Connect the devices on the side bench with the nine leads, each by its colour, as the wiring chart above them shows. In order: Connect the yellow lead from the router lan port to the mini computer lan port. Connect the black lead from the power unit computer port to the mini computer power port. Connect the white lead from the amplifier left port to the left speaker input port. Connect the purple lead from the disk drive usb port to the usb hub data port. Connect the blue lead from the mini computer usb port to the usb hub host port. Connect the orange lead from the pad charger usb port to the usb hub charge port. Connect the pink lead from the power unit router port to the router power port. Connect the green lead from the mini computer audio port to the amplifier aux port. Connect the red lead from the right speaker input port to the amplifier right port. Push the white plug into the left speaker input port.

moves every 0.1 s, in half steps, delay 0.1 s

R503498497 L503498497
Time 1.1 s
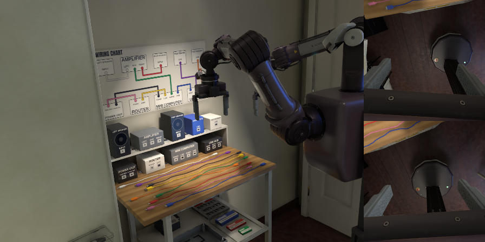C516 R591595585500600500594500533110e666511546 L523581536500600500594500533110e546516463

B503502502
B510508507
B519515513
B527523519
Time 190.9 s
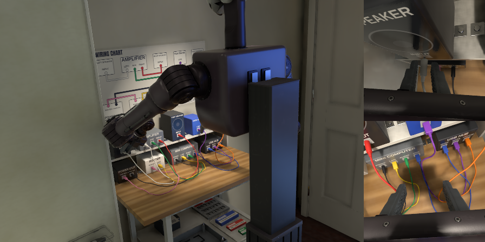C516 R525629641480583553594500535060e608609567 L418638606439574526574544551022e438581509

hold
hold
hold
L501498498
hold
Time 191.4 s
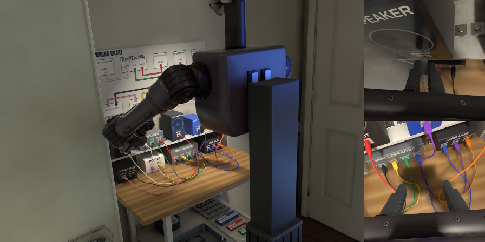C516 R525629641480583553594500535060e608609567 L418638606439574526574544551011e438581509

hold
L496496507
L490494515
hold
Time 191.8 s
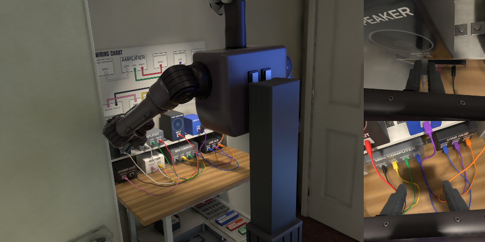C516 R525629641480582553594500535060e608609567 L418638606439575525574544550011e438581510

hold
L495496504
L499498497
hold
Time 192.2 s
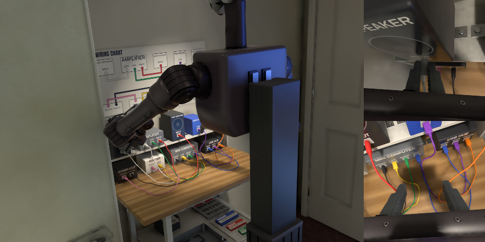C516 R525629641480583553594500535060e607609568 L417638607439575526574544551011e439580511

hold
hold
L501498496
L503498492
hold
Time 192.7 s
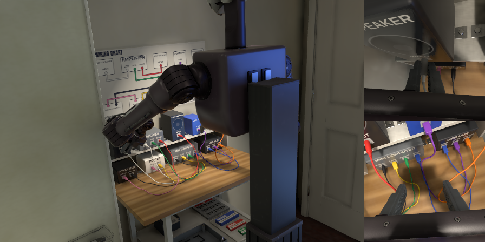C516 R525629641480583553594500535060e607609567 L417638607439575526574543551011e438580510

hold
hold
hold
hold
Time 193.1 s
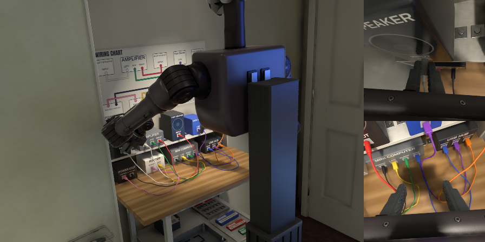C516 R525629641480583553594500535060e608609567 L417638607439574527575543551011e438580509

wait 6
L500496500
L496494507
L494494508
hold
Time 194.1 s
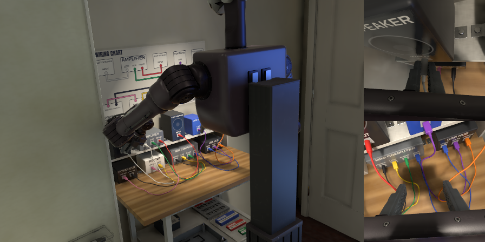C516 R525629641480582553594500535060e608609567 L417638607439575526575544550011e438580510

hold
hold
hold
hold
L496496502
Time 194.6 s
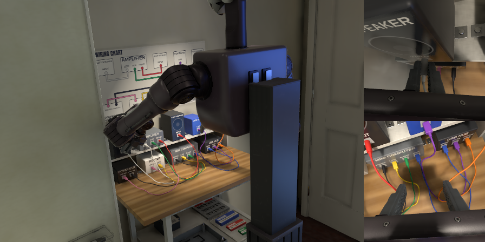C516 R525629641480583553594500535060e607609568 L417638607439575525575544550011e439581511

L499496497502500501510e496492502
hold
hold
hold
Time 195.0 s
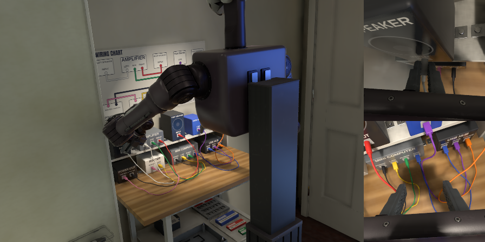C516 R525629642480583553594500535060e607609568 L417638607439575525575544550011e438580511

L503496495500500500500
L517486485
L534476475501500498500
L544474467502498497500
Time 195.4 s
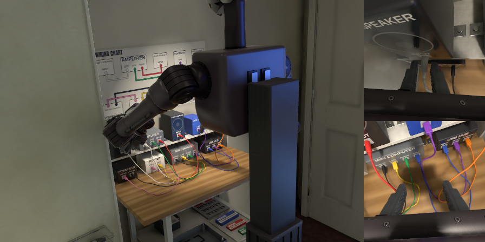C516 R525629641480583553594500535060e608609567 L419636605439575525575543550021e439581510

L553476468504496493526
L566480470511490488500
L575484471514486483540
L578486470516484480540
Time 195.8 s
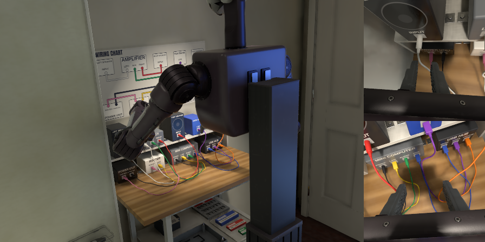C516 R525629641480583553594500535060e608609567 L432631599443578527575534557021e447592505

L578488470518484481540
L578488470518484481540
L576486469518484481540
L575486471519484482540
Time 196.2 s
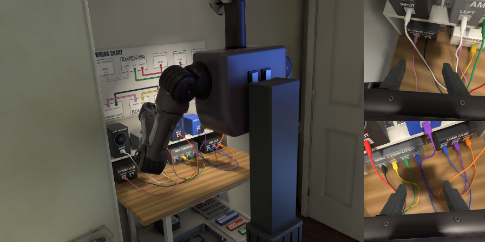C516 R525629641480583553594500535060e607609567 L449628593452582532571514569061e466606500

L571486473518486483540
L543492483511492491532
hold
hold
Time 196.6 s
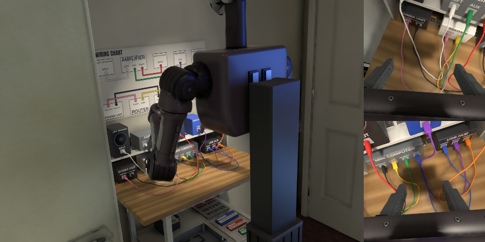C516 R525629641480583553594500535060e607609567 L461626588457582537566500575101e475610493

hold
L502498497
hold
hold
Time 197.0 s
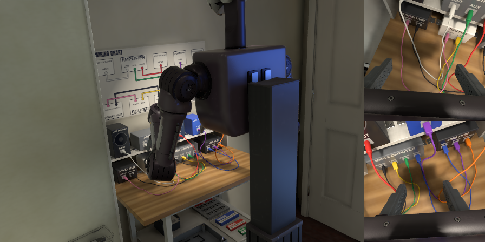C516 R525629641480583553594500535060e607609568 L461626589457582537566500575105e475610493

L499498497
hold
hold
hold
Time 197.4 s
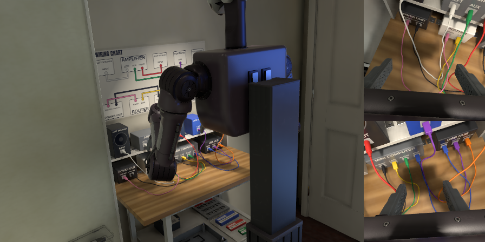C516 R525629641480583553594500535060e607609567 L461626589457582537566500575105e475610493

hold
hold
hold
hold
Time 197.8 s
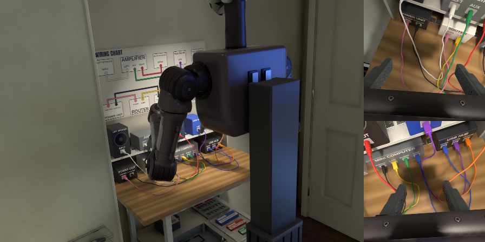C516 R525629641480583553594500535060e607609567 L461626589457582537566500575105e475610493

hold
hold
hold
hold
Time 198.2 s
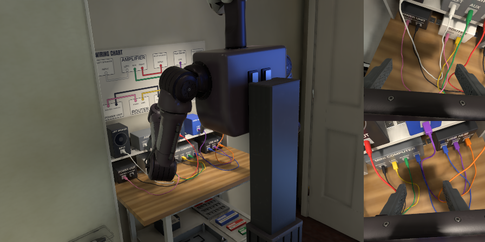C516 R525629641480583553594500535060e607609567 L461626589457582537566500575105e475610493

done
